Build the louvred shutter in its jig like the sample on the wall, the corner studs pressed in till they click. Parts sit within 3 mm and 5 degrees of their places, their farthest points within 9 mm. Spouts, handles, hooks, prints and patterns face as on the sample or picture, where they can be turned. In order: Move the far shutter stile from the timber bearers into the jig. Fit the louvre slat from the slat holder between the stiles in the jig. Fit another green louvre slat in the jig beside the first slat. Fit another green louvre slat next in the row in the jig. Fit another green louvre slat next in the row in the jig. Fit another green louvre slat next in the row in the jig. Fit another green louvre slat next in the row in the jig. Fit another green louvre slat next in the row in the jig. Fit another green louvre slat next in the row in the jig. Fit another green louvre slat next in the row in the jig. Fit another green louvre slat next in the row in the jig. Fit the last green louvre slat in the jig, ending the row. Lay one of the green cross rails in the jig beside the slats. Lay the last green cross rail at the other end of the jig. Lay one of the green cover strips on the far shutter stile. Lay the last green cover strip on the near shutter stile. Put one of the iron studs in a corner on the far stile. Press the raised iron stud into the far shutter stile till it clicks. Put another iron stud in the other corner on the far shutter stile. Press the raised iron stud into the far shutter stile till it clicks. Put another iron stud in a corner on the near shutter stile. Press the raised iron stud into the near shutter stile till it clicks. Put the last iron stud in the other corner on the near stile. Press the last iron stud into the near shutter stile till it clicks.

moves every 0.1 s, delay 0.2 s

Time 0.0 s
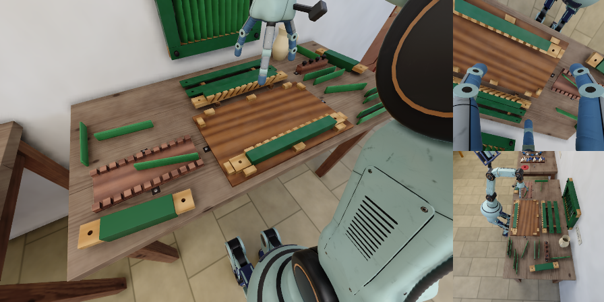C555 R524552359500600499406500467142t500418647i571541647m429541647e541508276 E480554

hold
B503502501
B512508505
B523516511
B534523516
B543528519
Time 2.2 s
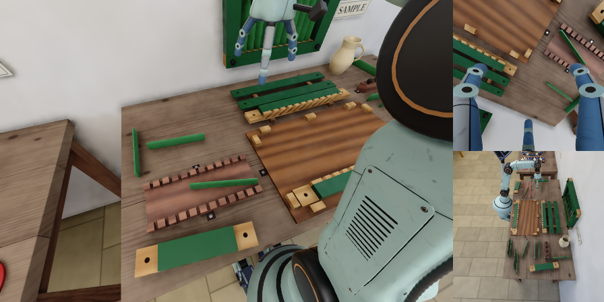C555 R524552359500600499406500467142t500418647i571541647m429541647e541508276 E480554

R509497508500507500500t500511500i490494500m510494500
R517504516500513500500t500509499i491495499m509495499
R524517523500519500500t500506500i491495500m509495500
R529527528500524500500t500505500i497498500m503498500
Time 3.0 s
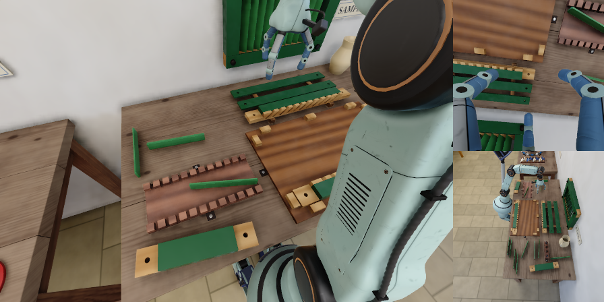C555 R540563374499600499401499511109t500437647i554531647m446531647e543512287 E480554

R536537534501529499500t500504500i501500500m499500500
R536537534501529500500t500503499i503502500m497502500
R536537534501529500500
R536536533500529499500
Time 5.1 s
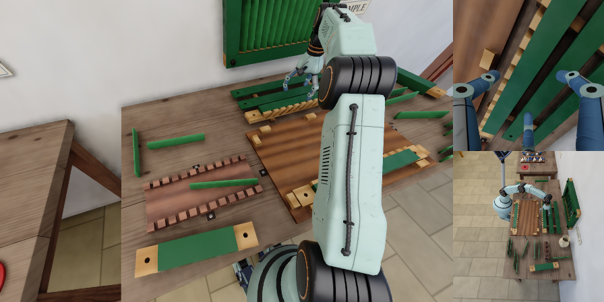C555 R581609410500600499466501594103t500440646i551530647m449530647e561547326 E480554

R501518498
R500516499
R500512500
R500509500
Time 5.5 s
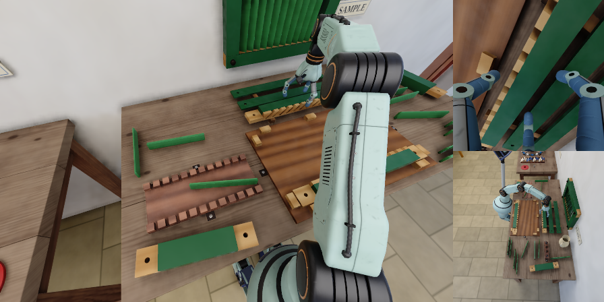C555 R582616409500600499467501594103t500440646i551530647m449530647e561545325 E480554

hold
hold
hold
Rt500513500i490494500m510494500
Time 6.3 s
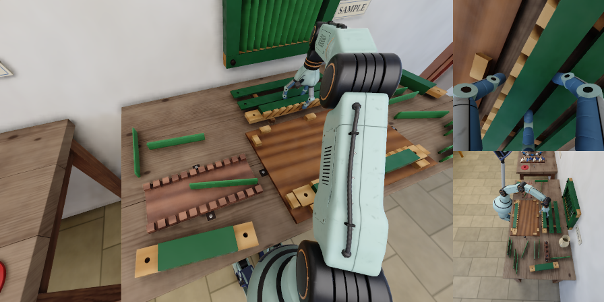C555 R582620409500600499467501594083t500451646i543525647m457525647e561546325 E480554

Rt500502500i489494498m511494498
Rt500521496i473484491m527484491
Rt500531493i465480485m535480485
Rt500528493i474483488m527483488
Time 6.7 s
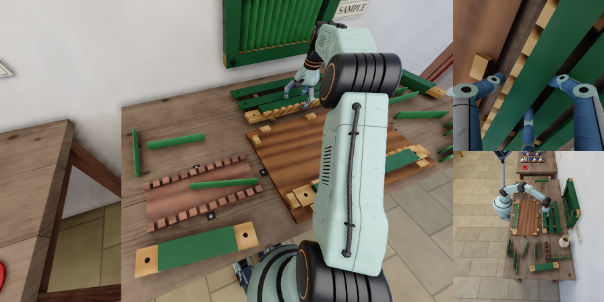C555 R582620409500600499467501594069t500451647i534520646m466520646e561546325 E480554

Rt500534490i482481490m518481490
Rt500528493i493483496m506483496
Rt500525495i498484498m501484498
R500498500t500521496i503485499m497485499
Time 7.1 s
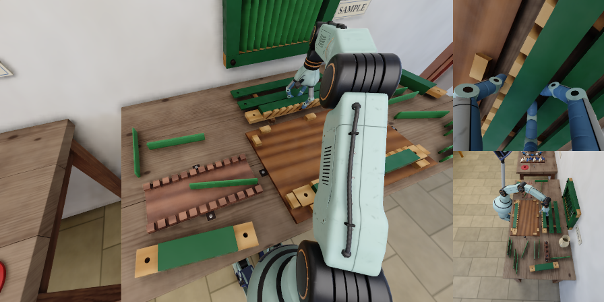C555 R582620408500600499467501594048t500453646i517517642m483518642e561546325 E480554

R500494500t500517497i507487500m492487500
R501487498t500515498i509491501m491491501
R502479494t500514498i509493501m491493501
R505477484t500516498i508491501m493492501
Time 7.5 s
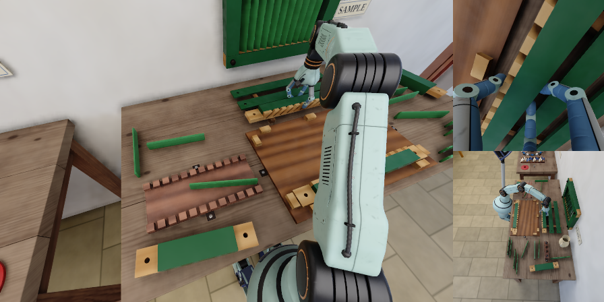C555 R582618408500600499467501594050t500451647i519516644m481516644e561546325 E480554

R510483470t500519497i505488499m497487499
R514489461t500526494i500485497m502484496
R515493459t500522496m501484496
R514496462i501486498m500485497
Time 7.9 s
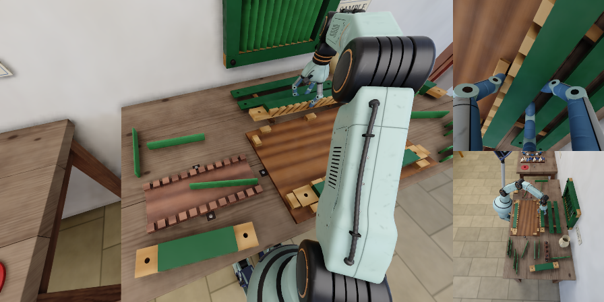C555 R585611399500600499467500595054t500451647i522516645m478517645e561537318 E480554

R512499467m499485497
R509503475
R505508484
R503510491
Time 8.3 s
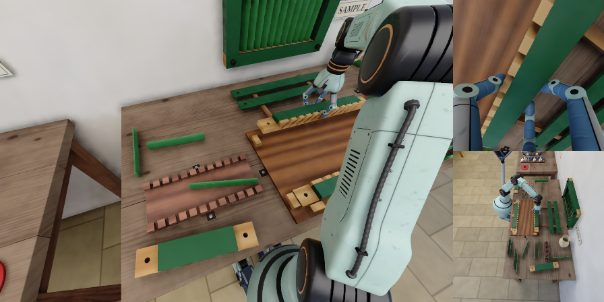C555 R590610383500600500467500594053t500450647i522515645m478516645e560524306 E480554

R501508496
R500504499
R500501500
hold
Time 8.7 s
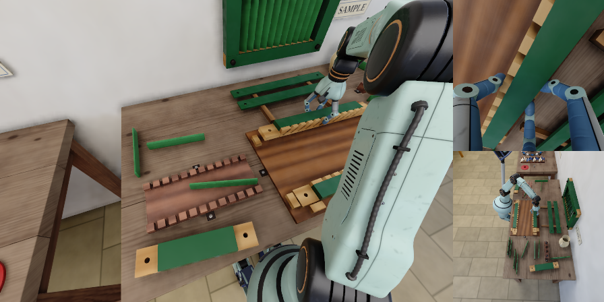C555 R592614380500600499467501594053t500450647i522515645m478516645e560523304 E480554

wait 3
R500500500501501499500
R500501501502501498500
R499501501502500497500
R499502501502500497500
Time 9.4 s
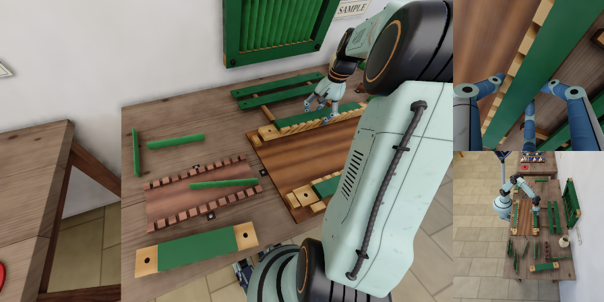C555 R592615380500600500468500595053t500450647i522515645m478516645e560523304 E480554

R500503500501501497500
R500504500
R500505500
R500506500
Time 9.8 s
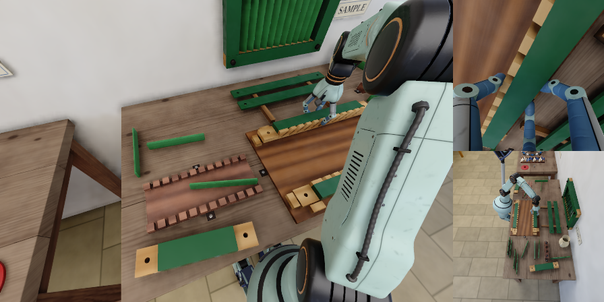C555 R592616380504600503469499595053t500450647i522515645m478516645e559522303 E480554

R499506501
R499506501
R500505501
R500503501
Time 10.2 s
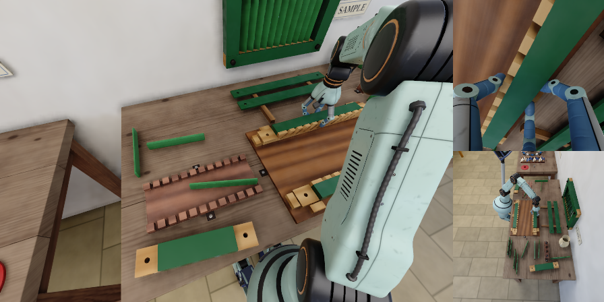C555 R591619381505600502469499595053t500450647i522515645m478516645e559523304 E480554

hold
hold
R500499500501500500500
hold
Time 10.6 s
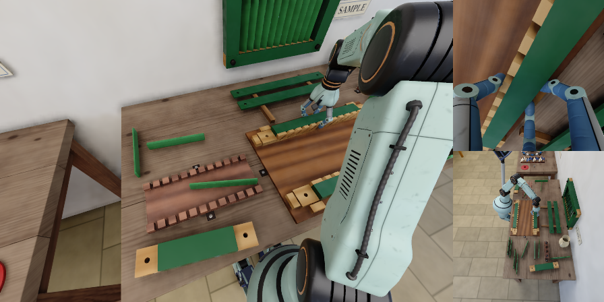C555 R592621381505600502469499595053t500450647i522515645m478516645e559523305 E480554

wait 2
R499501500t500512499i499496499m502495499
Rt500501500i499500500m501500500
Rt500498500i502501500m498501500
Rt500496500i505501500m496501500
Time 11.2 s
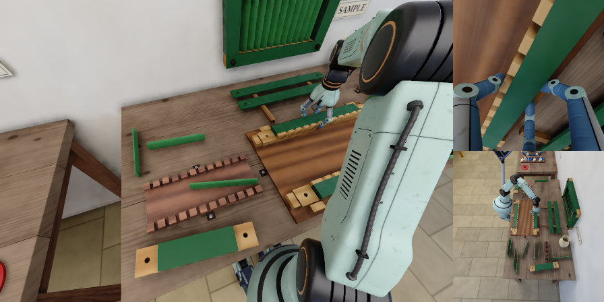C555 R591621381505600503469498595053t500450647i521516645m478516645e559523305 E480554

Rt500490500i517507501m483507501
Rt500486500i528513501m473512501
Rt500493500i521510501m480509501
Rt500502499i511505500
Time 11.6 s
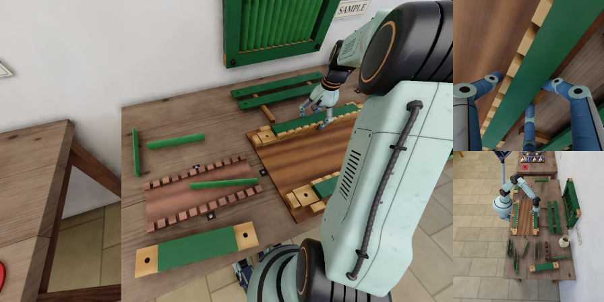C555 R591621381505600503469498595072t500442647i531520646m468521646e559523305 E480554

Rt500508500i503501500m497501500
Rt500508500m499500500
R500497500
R500493500t500502500
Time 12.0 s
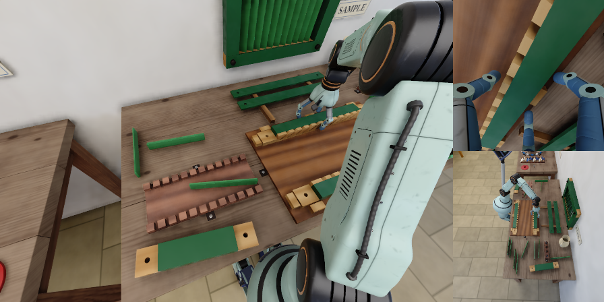C555 R591621381505600503469498595095t500442647i547527646m453528646e559523305 E480554

R500489499
R500485499
R499486500
R499490500
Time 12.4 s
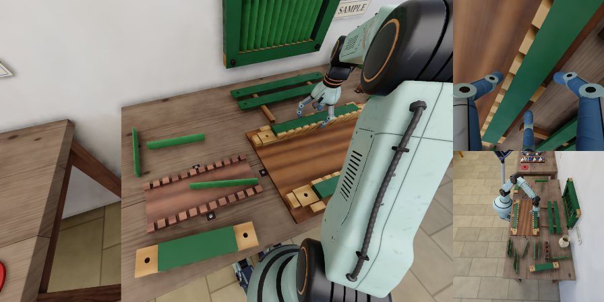C555 R591617381505600503469498595093t500445647i547528646m453527646e559522304 E480554

R500494500
hold
hold
hold
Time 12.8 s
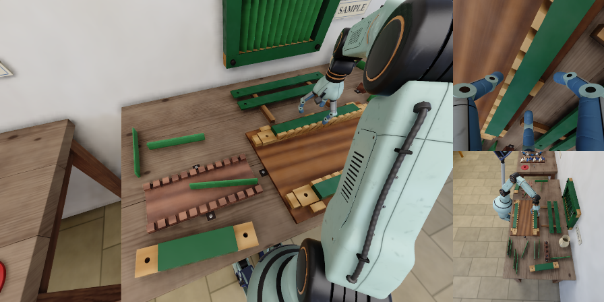C555 R591613381505600503469498595093t500445647i547528646m453527646e558521302 E480554

R499496499t500511500i489494500m510494500
R497492498
R491488493t500511500i490494500m510494500
R483487487500501500500t500512500i490494500m510494500
R472491479500502501500t500512500i490494500m510494500
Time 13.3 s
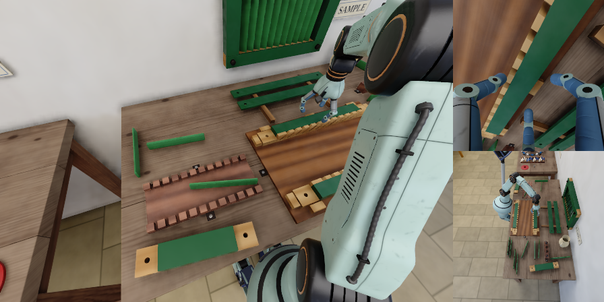C555 R591612380505600503469498595077t500453647i540524646m459524647e558521301 E480554

R464496472499503501500t500513500i490494500m510494500
R457498467499504501500t500512500i490494500m510494500
R454499465499504501500t500506500i495497500m506497500
R453500464499504501500t500505500i496497500m504497500
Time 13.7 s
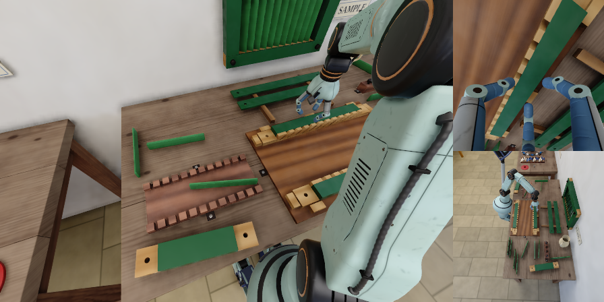C555 R579608372504600503471498596050t500468647i529517646m471517647e552514292 E480554

R452500463499504501500t500502499m502499499
R452499463499503501500t500507498i493496498m507496498
R452499464499503502500t500503499i497498499m503498499
R452499464499504502500t500507498i492496497m508495497
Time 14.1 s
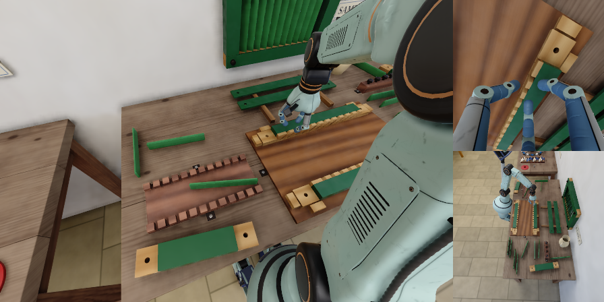C555 R558608356504600502477499597035t500475647i523513647m477513646e545508276 E480554

R452499464499504502500t500497501i502501501m499501501
R452499463499504502500
R452500464499504502500i504502502
R452500464499504502500
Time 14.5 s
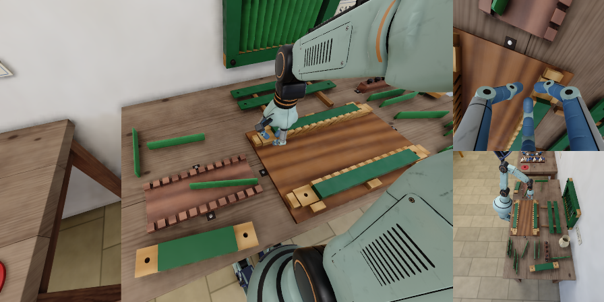C555 R537607340503600502483499598023t500481645i517510645m483510644e544504262 E480554

R453499465499503502500
R458499468499503502500
R462500472499503501500
R467500476499503501500
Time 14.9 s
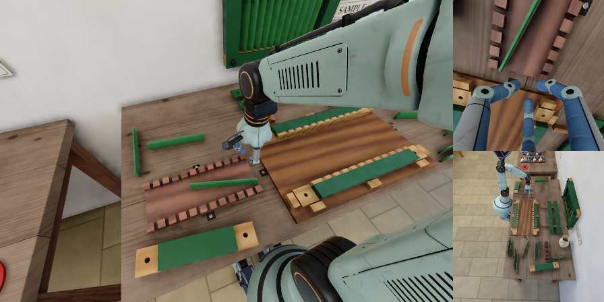C555 R516607325502600502488498599031t500476646i521512647m480512646e548503254 E480554

R472501480
R478504485499502502500
R484507489
R491508494
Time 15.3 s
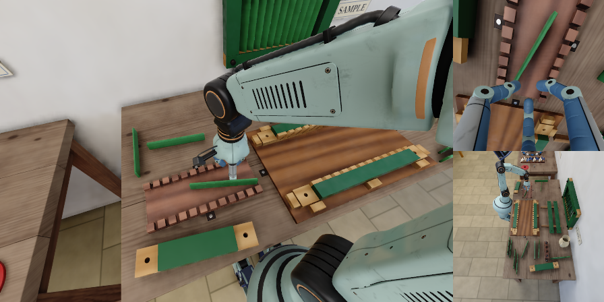C555 R502607314502600502492499600031t500476646i521512647m480512646e551503255 E480554

R497507498
hold
R500501500
hold
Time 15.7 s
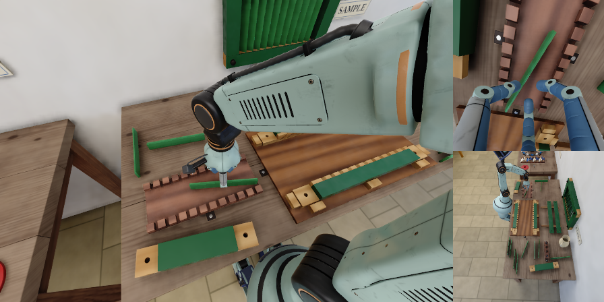C555 R497610311501600501493499600031t500476646i521512647m480512646e550504257 E480554

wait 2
R500504500499500500500
R501509500
R501515500
R501519499499500500500
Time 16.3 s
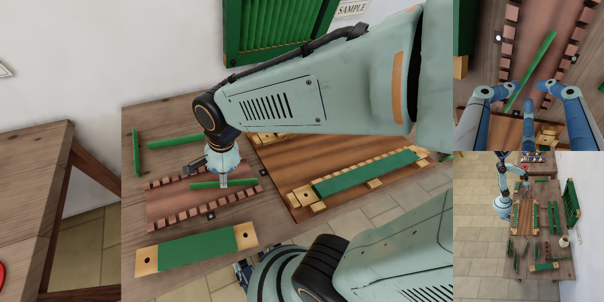C555 R497611311500600500493500600031t500476646i521512647m480512646e549504258 E480554

R501520499
R500517500
R500512500
R500508500
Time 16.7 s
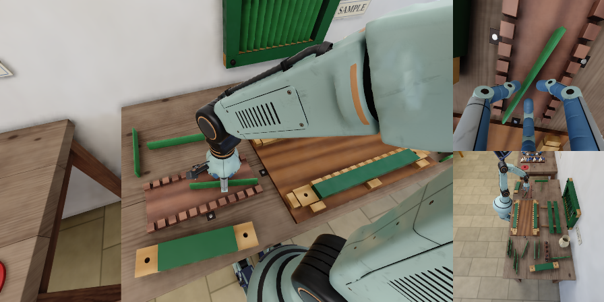C555 R498619310500600499493501600031t500476646i521512647m480512646e546504261 E480554

R500504500
hold
hold
Rt500506500i495497500m504497500
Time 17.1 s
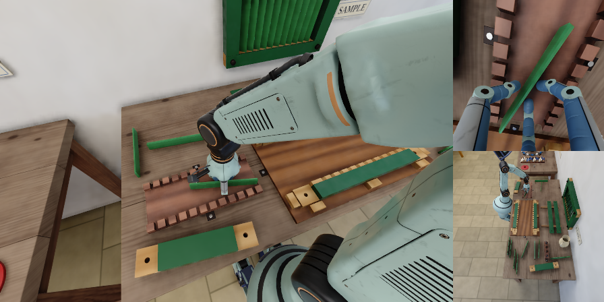C555 R498623310500600499493501600031t500476646i521512647m480512646e544505263 E480554

Rt500512500i490494500m510494500
Rt500511500i490494500
Rt500503499i496498498m504498499
Rt500506497i491495495m508495496
Rt500511494i487492492m513492492
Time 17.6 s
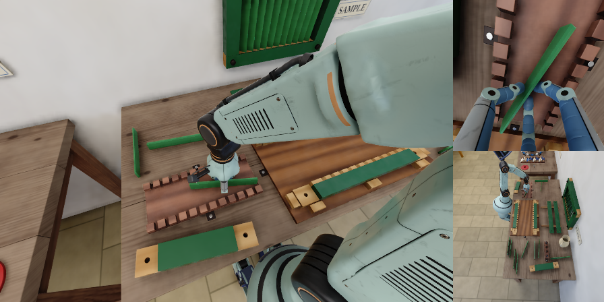C555 R498623310500600499493501600014t500486647i513508647m487508647e544505263 E480554

R500499500t500513494i487491493m513491492
R500496500i489492493m511492493
R500491500i490492493
R500483500
